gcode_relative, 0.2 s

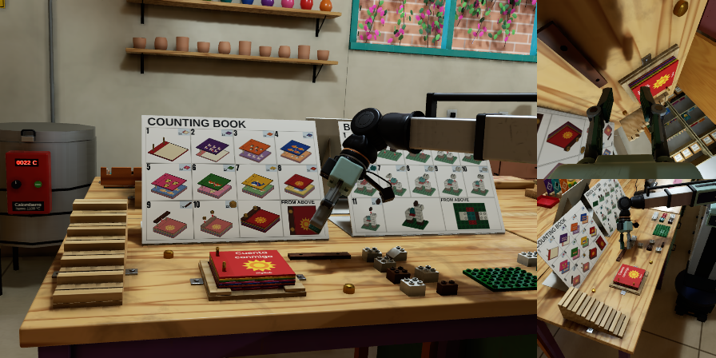R 536 -527 944, 55 25 -80, 25 86 44, 40. Camera 870 413 1202, -23 -96 -17, -97 23 5

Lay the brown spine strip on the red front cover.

G91 G1 X-5.9 Y-7.4 Z-1.3 A-6.7 B1.7 C3.8 S40.0
